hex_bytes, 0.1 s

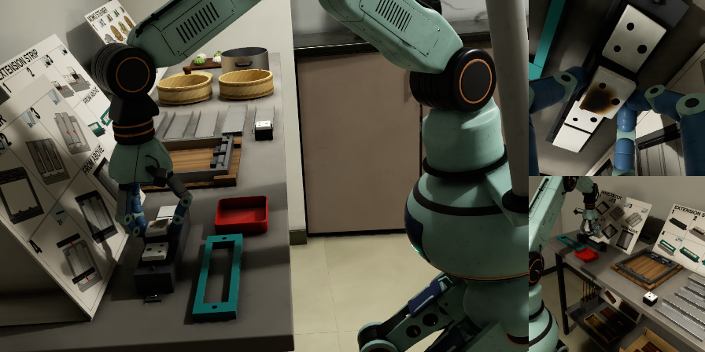R -215 445 916, 1 100 0, -100 1 1, 30, tips 0 -36 146, 6 15 141, -7 15 140. Base. Camera 510, -3 38 93, 100 9 0

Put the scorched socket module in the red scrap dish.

7EA7EE7347E080F800E52800800800800800800800800800800800800
